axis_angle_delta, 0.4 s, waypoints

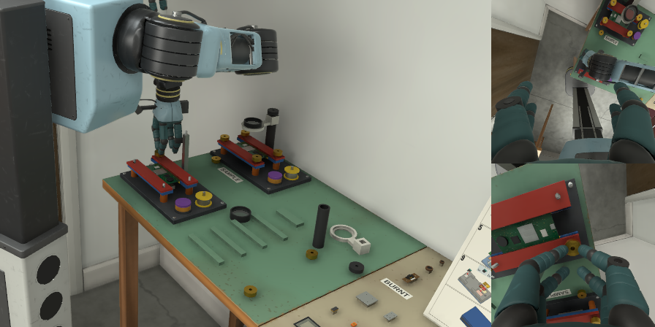R 417 23 76, 0 0 -100, 60 80 0, 13, tips 18 -14 131, 19 15 132, -19 14 131, -19 -13 131. L 397 108 439, 0 0 -100, 0 -100 0, 112, tips 19 66 131, 19 -66 131, -19 -66 131, -19 66 131. Base. Camera -736 -825 759, 79 42 -45, 50 -86 8

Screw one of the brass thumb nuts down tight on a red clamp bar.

right position: -0.1 -0.2 -0.4; rotation: 0.01 0.01 -1.00 7.9; gripper: 0.0; thumb: 0.0 0.6 -0.1; index: 0.0 0.0 0.0; middle: 0.0 -0.5 0.0; ring: 0.0 0.6 0.0
left position: 0.0 0.0 0.0; rotation: 0.15 0.99 0.08 0.1
base: 0.0 0.0 0.0
